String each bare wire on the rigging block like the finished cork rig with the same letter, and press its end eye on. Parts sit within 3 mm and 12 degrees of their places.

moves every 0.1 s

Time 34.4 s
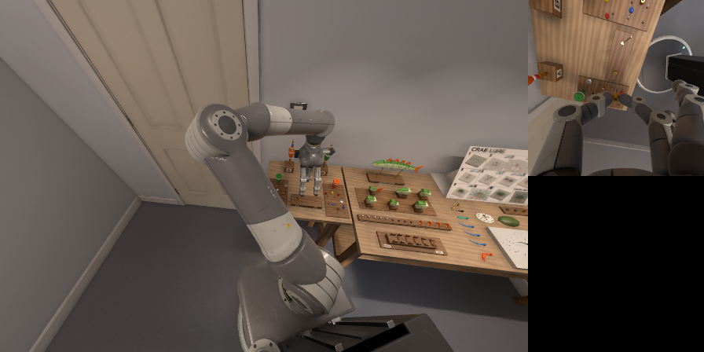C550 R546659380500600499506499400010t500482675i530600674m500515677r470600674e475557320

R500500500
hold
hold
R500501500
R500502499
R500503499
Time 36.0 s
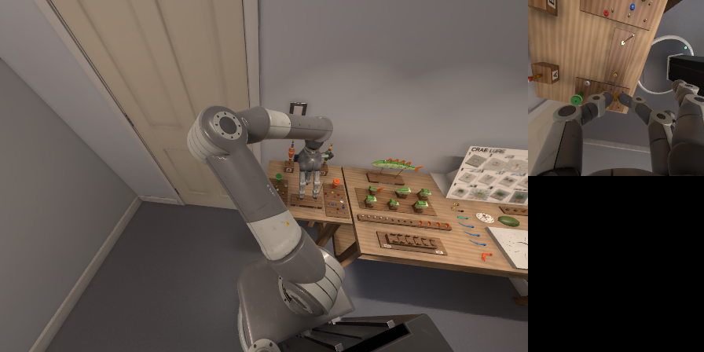C550 R546664380500600499506499400009t500482675i530600674m500515677r470600674e475559322

hold
hold
Rt500502499m500498499
Rt500501500m500500501
Rt500498500m500502500
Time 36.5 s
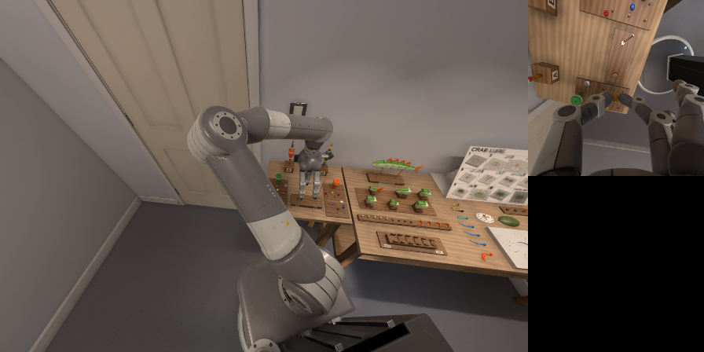C550 R547664380500600499506499400011t500482676i530600674m500516678r470600674e475560322

Rt500497500m500503500
hold
hold
Rt500498500i500511494m500502500r500511494
Ri500516490r500517489
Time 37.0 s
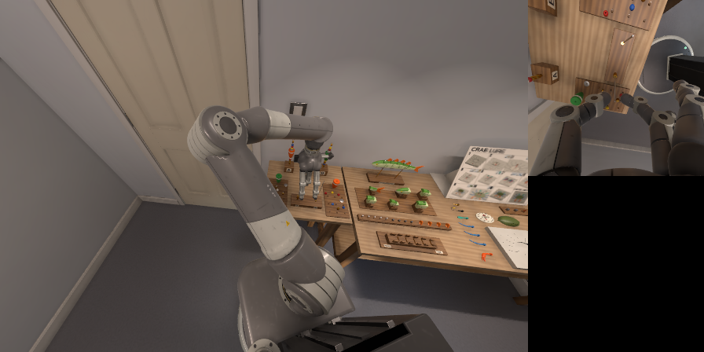C550 R547664380500600499506499400017t500479676i530605671m500519677r470605671e475560322

Ri500516490r500518488
Ri500514490r500514490
Ri500510492m500501500r500509493
Rr500505496
Ri500502498r500502498
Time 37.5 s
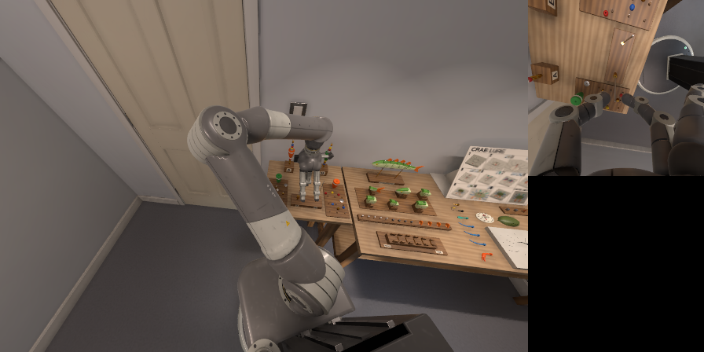C550 R547664380500600499506499400019t500478676i530621660m500520677r470622659e475560322

R500496500i500504496r500503497
R500487500
R497481499501503500500r500503497
R494480497500507500500
R491483496500511500500
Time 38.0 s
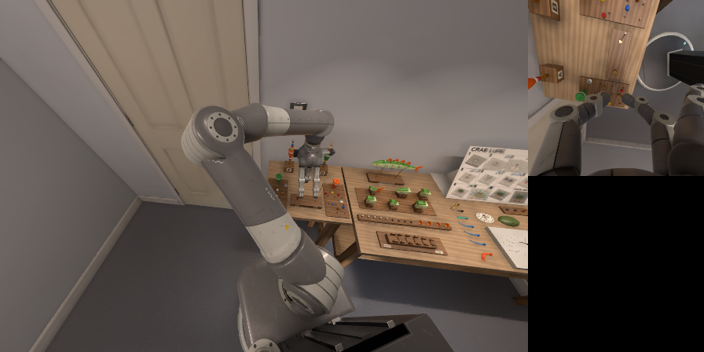C550 R545656379500600500498500400019t500478676i530621660m500520677r470622659e473557318

R489488497500514500500
R488494496500516500500
R489499496499517500500
R490501497499517500500
R490501497500516500500
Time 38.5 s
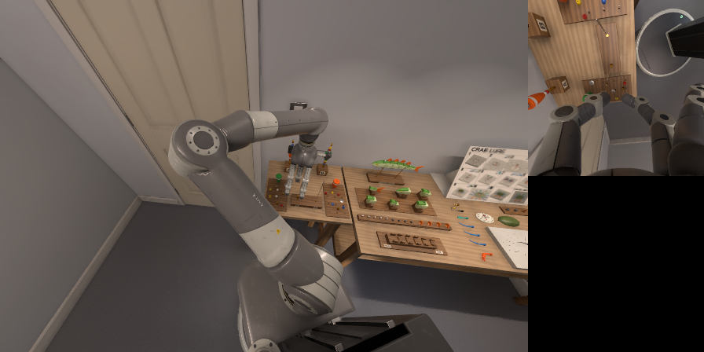C550 R539654377501600500467500405019t500478676i530621660m500520677r470622659e465563315

R489505496500516500500
R489512496500515501500
R488522496500514501500
R488530496500513500500
R487534495500512500500
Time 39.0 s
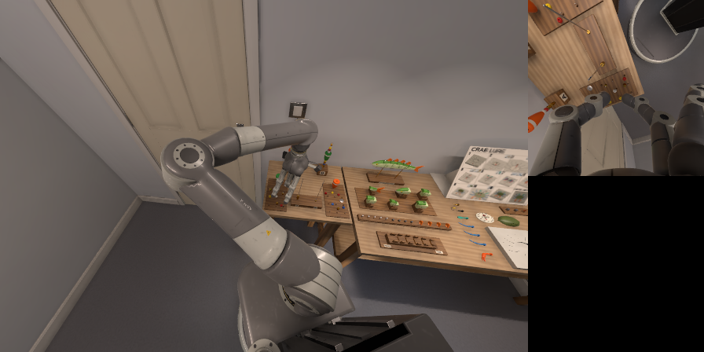C550 R532665375500600500443500418019t500478676i530621660m500520677r470622659e456574315

R487536495500512500500
R488537495500509500500
R489538496
R490538497
R489538497
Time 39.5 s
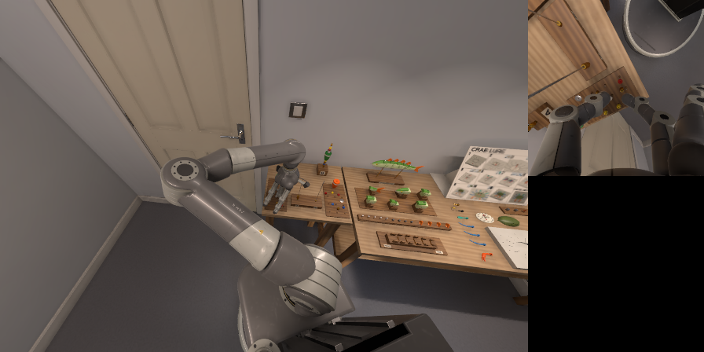C550 R526686372500600499434500424019t500478676i530621660m500520677r470622659e449590316

R490538496
R494537496
R498533497
R500526499
R500516500
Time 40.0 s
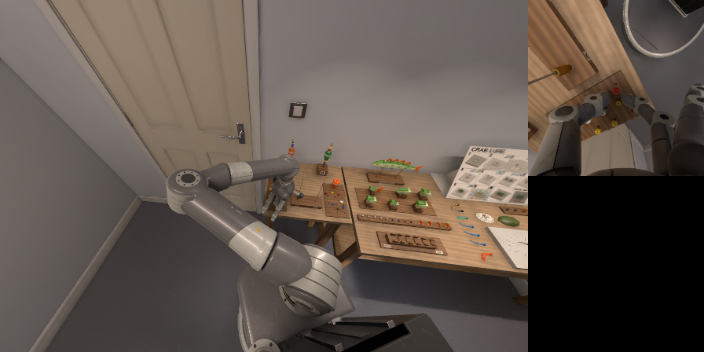C550 R524704371500600499435500424019t500478676i530621660m500520677r470622659e446603318

R500506500
hold
hold
R499502500
R499504500
R499506500
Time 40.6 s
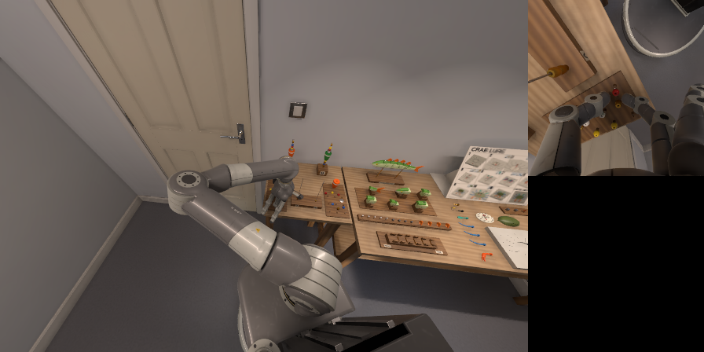C550 R523705371500600500435500424019t500478676i530621660m500520677r470622659e446604318

R500508501
R500508501
R500507500
R500505499
R500503500
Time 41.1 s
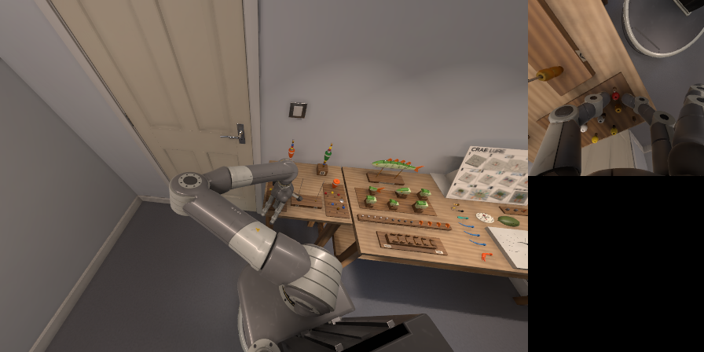C550 R523709371500600500435500424019t500478676i530621660m500520677r470622659e446607319

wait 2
Rm500500501
Rt500499501
hold
R501501500t500503500i500504497m500496500r500503497
Rt500505500m500495500
Rm500495500
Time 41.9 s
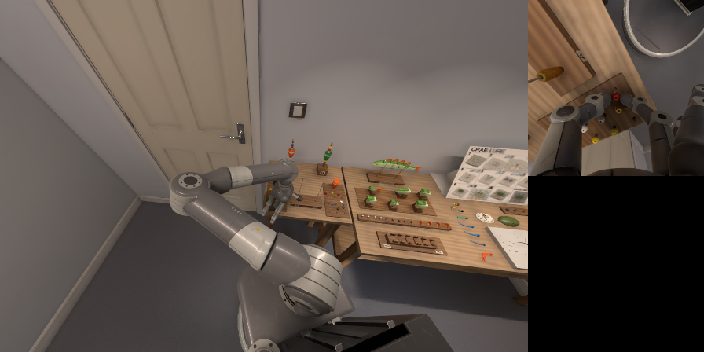C550 R523709371500600500435500424013t500480676i530624658m500517678r470622660e446607319

Rt500505500m500495500
Rt500505500m500495500
Rt500502500m500498500
Rt500502499i500498501m500495498r500502498
Rt500503498i500494505m500494497r500499501
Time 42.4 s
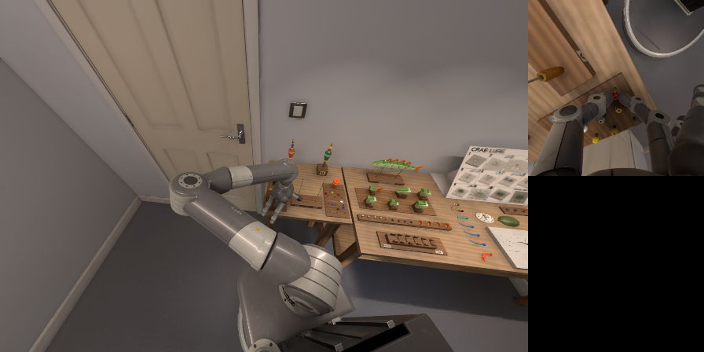C550 R523709371500600500435500424008t500483676i530623658m500514678r470621661e446607319

R500500500t500505498i500493506m500492497r500496503
R500498499i500492506m500493498r500496503
R500494500i500492506m500494498r500496503
R500491500i500492506r500494504e500496499
R501488500i500493505m500497499r500494504
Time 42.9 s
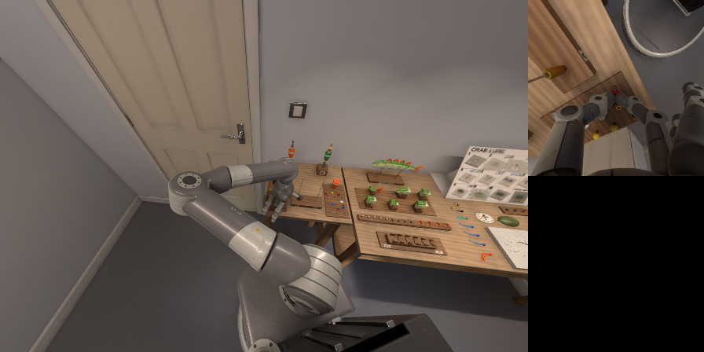C550 R523707371500600500435500424000t500487675i530612667m500508676r470614666e446606318

R501487500i500493505r500494504
R500491500t500501501i500514489m500501502r500512490
Rt500502501m500499502
Rm500498501
Rt500504500
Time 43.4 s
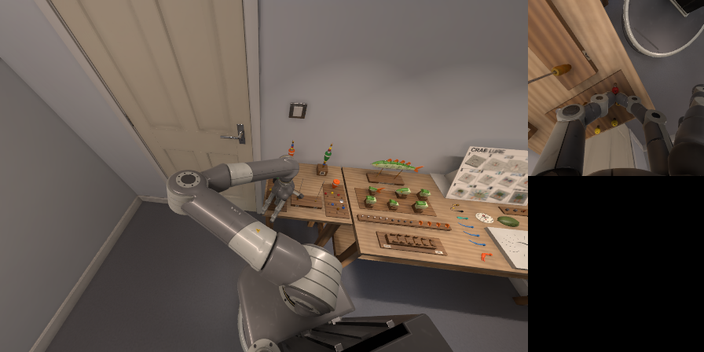C550 R523704371500600500435500424000t500487676i530624658m500509678r470623658e446604318

Rt500499500m500500499
Rt500490503m500511503
Rt500470509m500530507
Rt500439506m500550507
Rt500433499m500561501
Rt500448494m500552494
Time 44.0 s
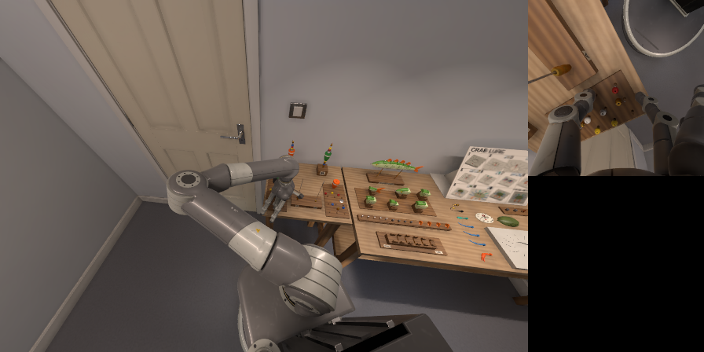C550 R523704371500600500435500424093t500440685i530624657m500555686r470624657e446604318

Rt500469492m500535492
hold
Rt500492496
Rt500500498m500499499
Rt500509498m500489499
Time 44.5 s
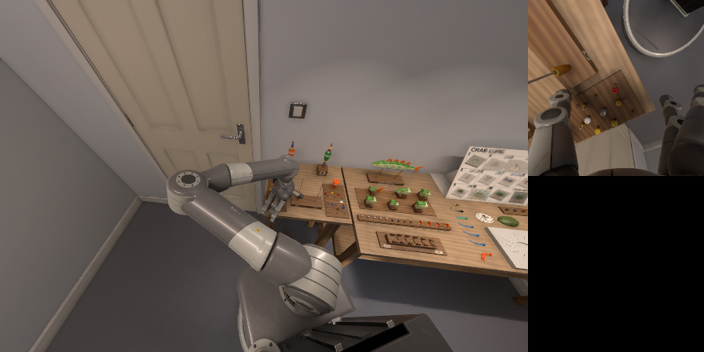C550 R523704371500600500435500424152t500410677i530624657m500589679r470624657e446604318

hold
Rt500510499m500490499
Rt500508499m500489499
Rt500508500m500488500
Rt500507500m500488500
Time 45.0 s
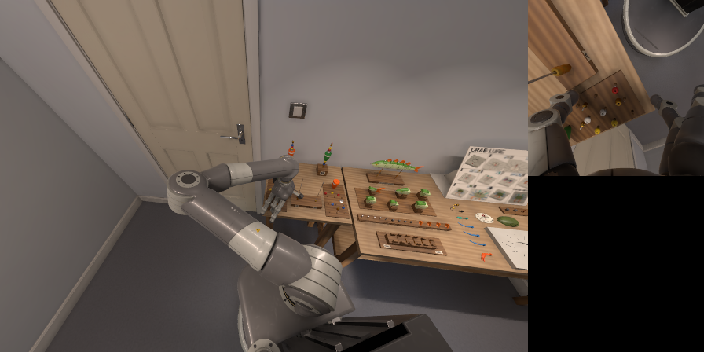C550 R523704371500600500435500424122t500424676i530624657m500570678r470624657e446604318

Rt500507500m500487500
Rt500507500m500488500
Rt500507500m500488500
Rt500508500m500488500
Rt500509500m500488496
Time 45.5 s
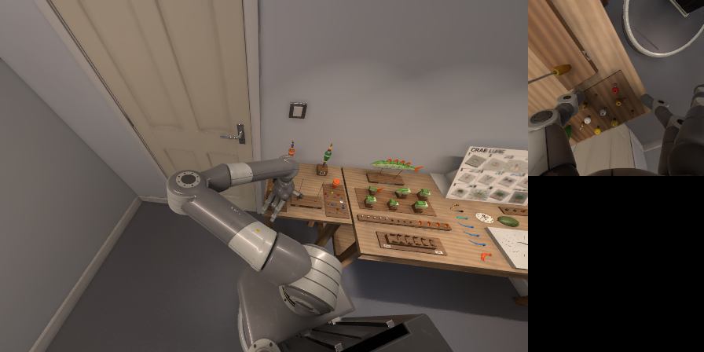C550 R523704371500600500435500424095t500434676i530624657m500552678r470624657e446604318

Rt500510500m500488491
Rt500510499m500487483
Rt500510500m500488486
Rt500509500m500489491
Rt500511493m500490497
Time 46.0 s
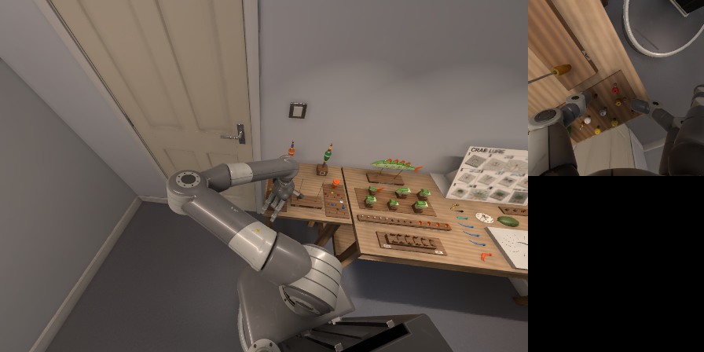C550 R523704371500600500435500424062t500447676i530624657m500532661r470624657e446604318

Rt500512489m500494499
Rt500512485m500495500
Rt500513487m500495500
Rt500510491
Rt500508496
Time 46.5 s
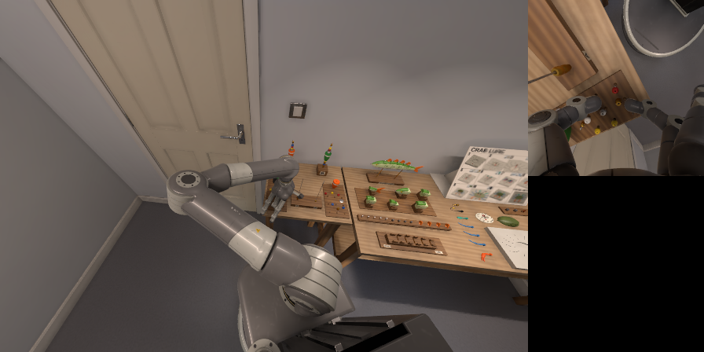C550 R523704371500600500435500424033t500466659i530624657m500523660r470624657e446604318

Rt500505499
Rt500505501
Rt500503501
Rt500503500i500496503m500497499r500498503
Rt500503500i500500499m500499500r500501500
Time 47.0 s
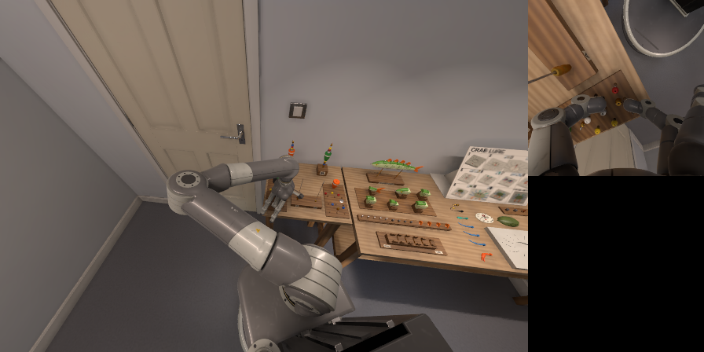C550 R523704371500600500435500424026t500473658i530624658m500521660r470624657e446604318

Rt500501499i500501500m500498499r500500501
Rt500502499i500496503m500497499r500495504
Rt500501500i500501499m500500501r500499500
Rt500502501m500502501r500503497
Ri500504497r500508493
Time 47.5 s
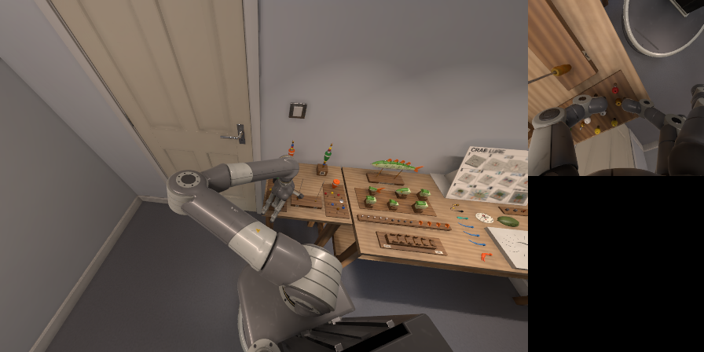C550 R523704371500600500435500424022t500475658i530623658m500520660r470619662e446604318

Ri500502499r500508493
Rt500501500r500504496
R500502500500503500500r500501499
R501506500500505500500
R501510500500505500500
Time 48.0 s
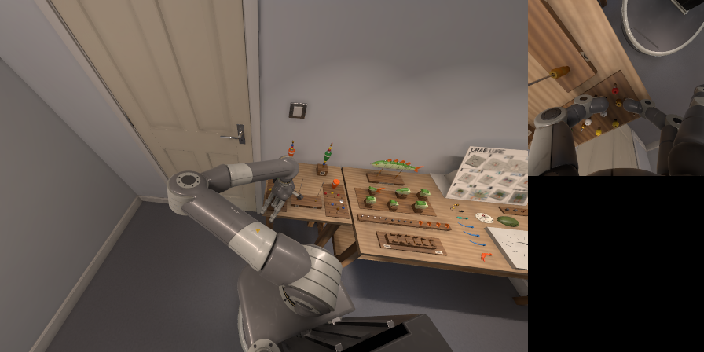C550 R523705371500600500433500426022t500476658i530625657m500522660r470625657e446605318

R500512501
R500512500500501500500
R500511499
R500510500
R500508500
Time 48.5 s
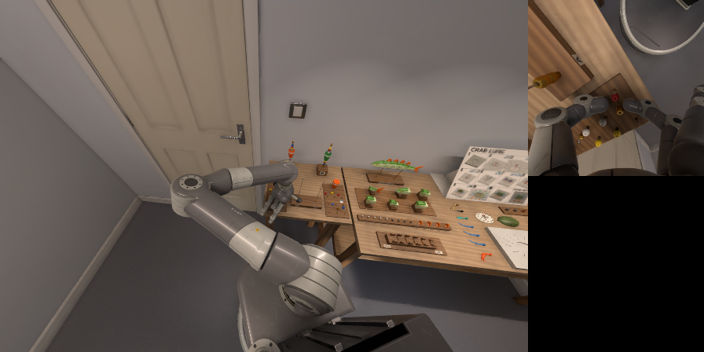C550 R523711371500600499430500429022t500476658i530625657m500522660r470625657e446610319

R500505500
R500503500
hold
hold
R500500500
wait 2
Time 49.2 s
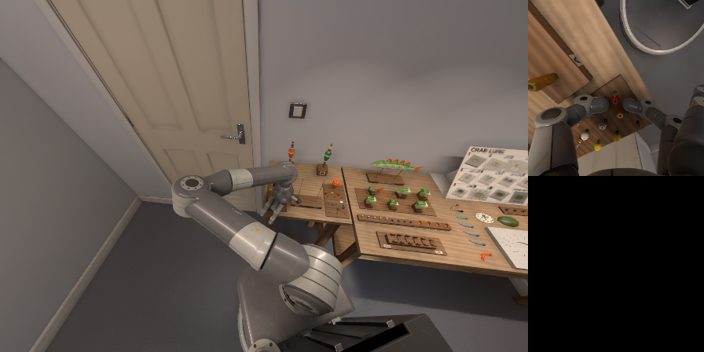C550 R523713371500600500430500429022t500476658i530625657m500522660r470625657e446611319

R501502500
R501503500
R500503499
R500503499
hold
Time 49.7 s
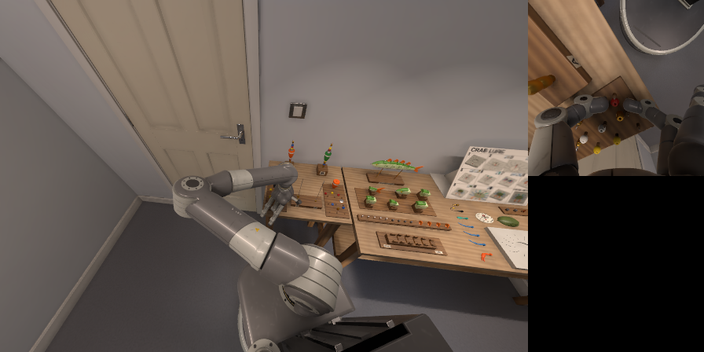C550 R524715371500600499430500429022t500476658i530625657m500522660r470625657e446612320

R500501501
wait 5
R500501500
Rt500504500m500496500
Rt500505500m500495500
R500500500m500495500
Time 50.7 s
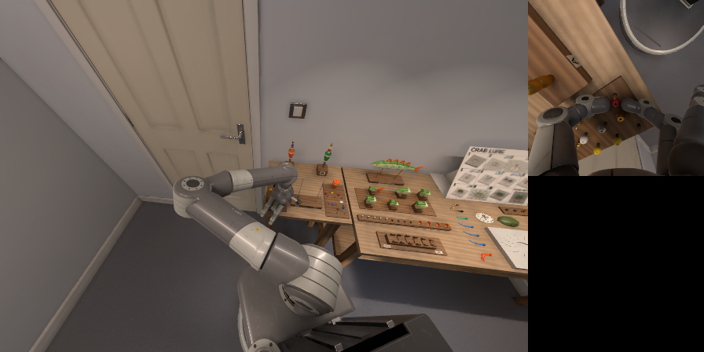C550 R524715371500600500430500429015t500479658i530625657m500518660r470625657e446613320

Rt500504500m500495500
Rt500503500m500495500
Rt500503500m500495500
Rt500500499m500499499r500499501
Ri500496503m500498498r500496504
R500500500i500495505r500494505
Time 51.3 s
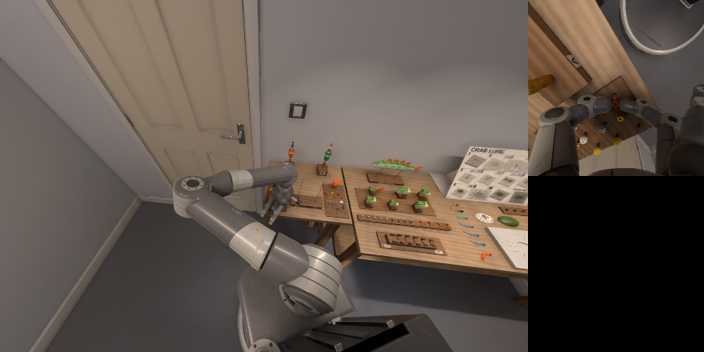C550 R524715371500600499430500429010t500481658i530622659m500515660r470623658e446612320

R500498500t500502499i500493506m500496499r500494505
R500496500t500503499i500492506r500496503
R500496500i500495504
R500497500i500496503r500502499
R500499500i500496503
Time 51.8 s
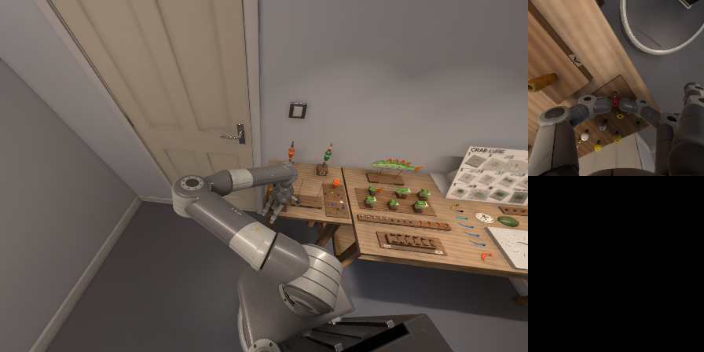C550 R524713371500600500430500429009t500482658i530614665m500514660r470615666e446611319

Ri500497502
hold
Ri500499500r500499501
Ri500499501
hold
Rr500500499
hold
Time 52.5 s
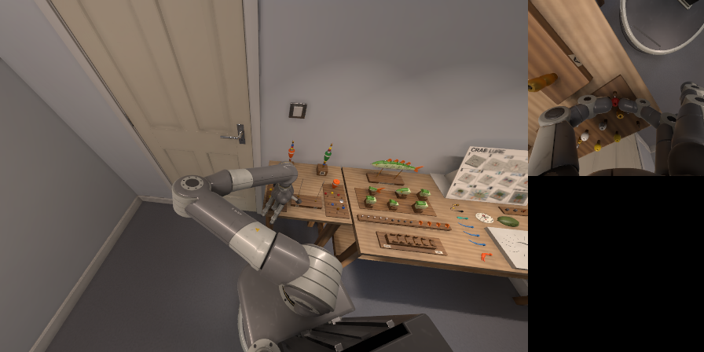C550 R524713371500600500430500429009t500482658i530611668m500514660r470614666e446611320

Ri500501499
hold
hold
Ri500499500m500497498
hold
hold
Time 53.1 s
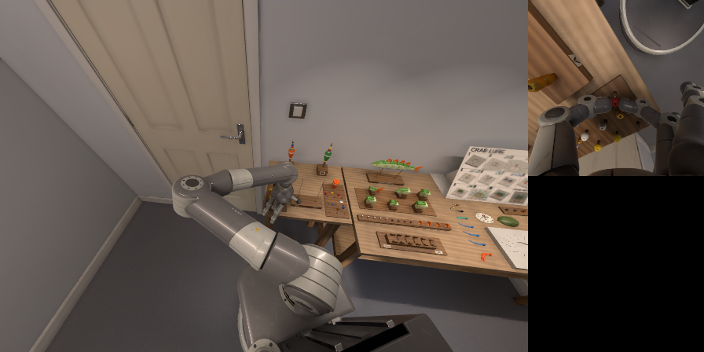C550 R524713371500600500430500429009t500482658i530610668m500514660r470611668e446611320

hold
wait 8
R500496500
R500492500
R500487500e500494498
R500483500
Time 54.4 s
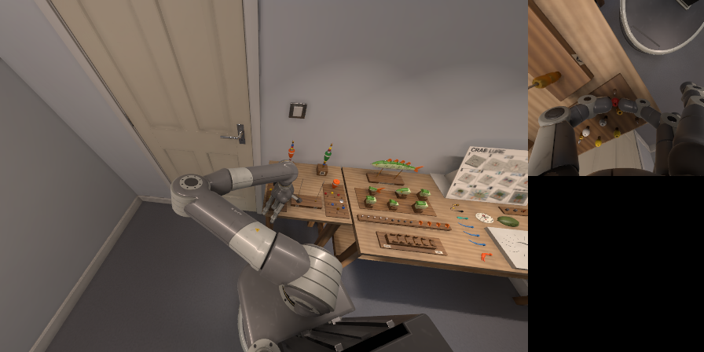C550 R523710371500600500430500429009t500482658i530610668m500514660r470611668e445609319

R500481500
R501480500
R501472499
R501463499
R503459501
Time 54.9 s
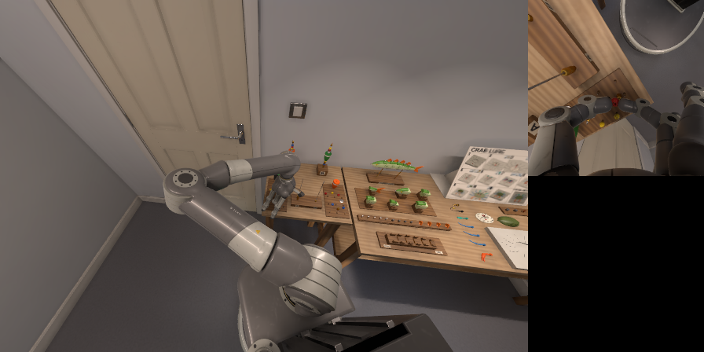C550 R524695371500600500430500429009t500482658i530610668m500514660r470611668e446598316

R506460503
R509461505499499500500
R510461504
R510461504500499500500
R510462504500499500500
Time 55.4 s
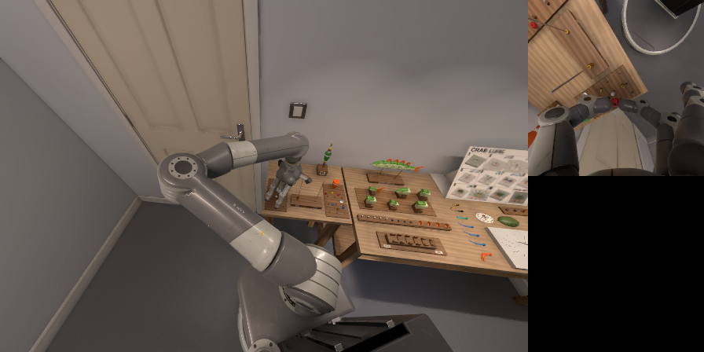C550 R528674373500600500431500428009t500482658i530610668m500514660r470611668e451583314

R513463505499499500500
R519466507499498500500
R527478510
R533491511500499500500
R529501510500499500500
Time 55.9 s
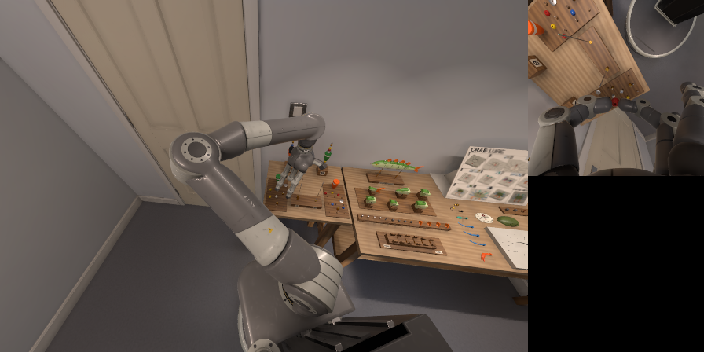C550 R540659377500600499433499426009t500482658i530610668m500514660r470611668e461573321

R521505508
R510507505
R502507502
R500506500
R500504500
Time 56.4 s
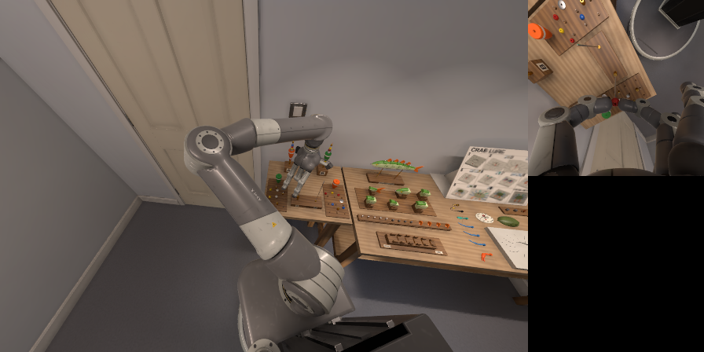C550 R546662379500600499433499426009t500482658i530610668m500514660r470611668e465574326

R500503500
R500502500
hold
hold
R500501500
R500502500
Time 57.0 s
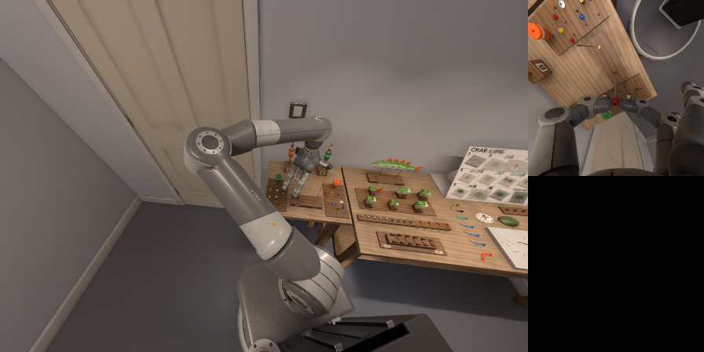C550 R546664379500600499433499426009t500482658i530610668m500514660r470611668e465575326

R500503500
R500503500
R500503500
R500504500
R500505500
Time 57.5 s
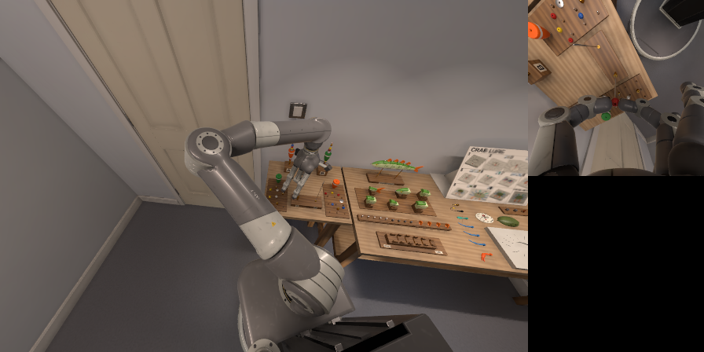C550 R546665380500600499433499426009t500482658i530610668m500514660r470611668e464576327

R500505501
R500505501
R500505500
R500505499
R500504499
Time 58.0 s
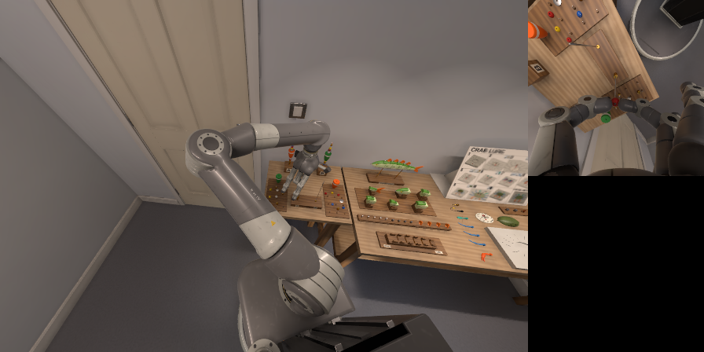C550 R546668380500600499433499426009t500482658i530610668m500514660r470611668e464578328

hold
hold
R500500500
hold
Rt500501500m500497499r500505496
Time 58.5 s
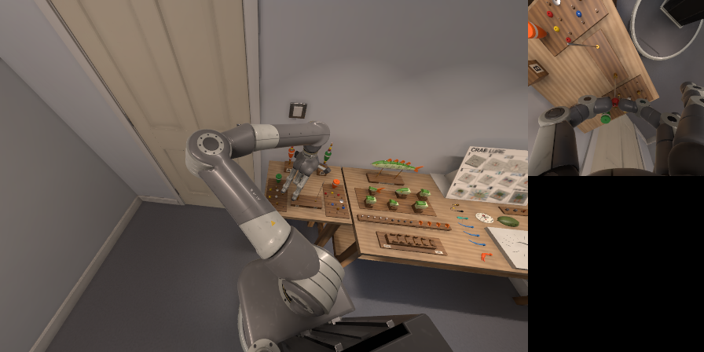C550 R546669379500600499433499426009t500482658i530610668m500514660r470611668e464578328

Rt500495506i500502499m500504504r500509493
Rt500472519i500507495m500530519r500508494
Rt500444521i500511492m500552521r500506495
Rt500435513i500512491m500564513r500511491
Rt500452502
